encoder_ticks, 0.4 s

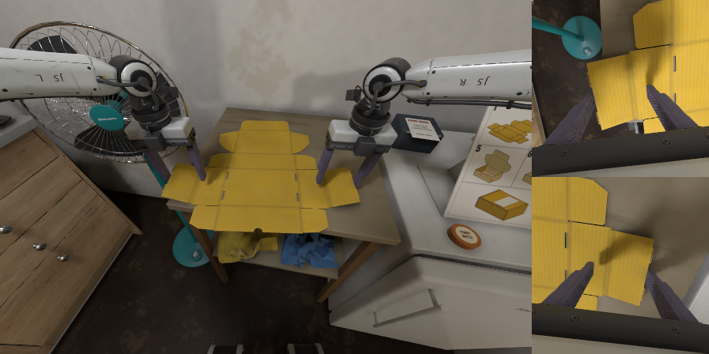R joints 112 38 -120 93 -71 71 -130, 499 -201 889, 0 5 -100, -5 -100 -5, 92. L joints 112 36 -123 87 -68 71 -141, 519 218 889, 0 -5 -100, -4 -100 5, 90. Torso joints 318. Base. Head -1 48. Camera 149 -1 1285, 67 -1 -74, -1 -100 0
3320,2475,678,3102,1243,2856,573,92,3326,2460,647,3035,1277,2854,443,90,318,0,0,2048,2040,2590

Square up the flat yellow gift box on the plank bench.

3342,2444,712,3088,1280,2884,589,90,3350,2438,679,3032,1309,2884,460,89,317,0,0,2048,2040,2589
